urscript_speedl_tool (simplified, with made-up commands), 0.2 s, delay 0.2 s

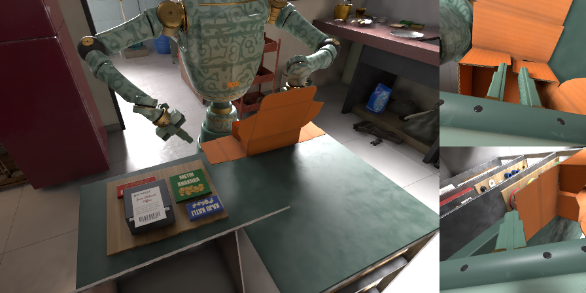R -128 549 756, 64 76 9, 72 -64 28, 0. L 276 523 849, 1 100 -2, 36 -2 -93, 19. Base. Camera 1412, -1 61 79, 100 2 0

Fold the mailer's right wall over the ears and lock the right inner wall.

right: speedl(in_tool([0.026, -0.049, 0.114, 0.05, -0.02, -0.02]), a=5)
right: rq_move(255)
left: speedl(in_tool([0.000, 0.000, 0.000, 0.00, 0.00, 0.00]), a=5)
left: rq_move(209)
set_base([0.000, 0.000, 0.00])
